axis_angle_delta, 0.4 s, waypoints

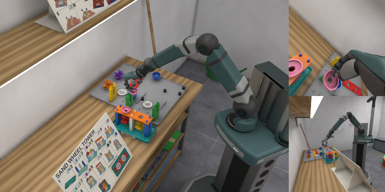R 415 -519 198, 0 0 -100, 54 -84 0, 0, tips 15 42 124, 22 53 125, 5 53 125. Base. Camera 947 727 1332, -34 -67 -66, -91 42 3

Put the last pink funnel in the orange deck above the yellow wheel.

position: 0.0 0.0 0.0; rotation: 0.57 -0.74 0.35 0.1; thumb: 0.0 1.0 -0.4; index: -0.1 -0.6 -0.2; middle: 0.0 -0.3 -0.1
base: -8.4 -0.9 12.6
